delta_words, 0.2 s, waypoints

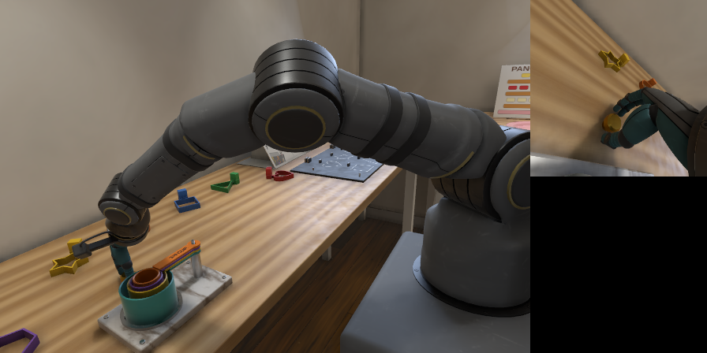R -291 371 548, 0 100 0, -56 0 83, 41, tips 12 13 105, 20 67 106, 5 67 105. Base. Camera 1254, -2 33 94, 100 7 0

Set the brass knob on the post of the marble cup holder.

R right 0 close 11t501506500i500495500m500495500 B500500500
